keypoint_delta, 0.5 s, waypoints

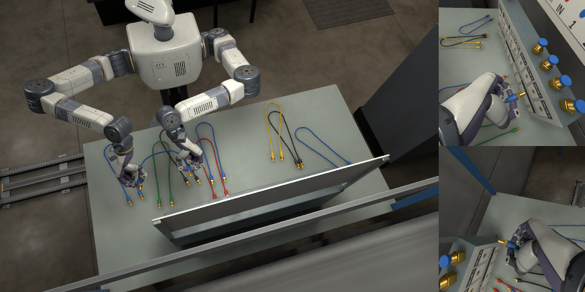R -250 1080 310, 67 61 -43, -74 58 -34, 4, tips 17 32 107, 19 57 108, 7 45 63, -10 43 55, -22 42 51. L -88 1083 358, -21 69 -69, -89 -43 -16, 3, tips 19 -34 106, 19 -58 108, 6 -45 62, -10 -43 55, -22 -42 51. Base. Camera 1350, 2 92 39, 100 -2 0

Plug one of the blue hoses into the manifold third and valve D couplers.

R521602475494517517501513523t501510494i503488493m500500500r499501500l500500500 L503608462505524525497519526t501491496i502511493m500500499r500500500l500500500 B500500500
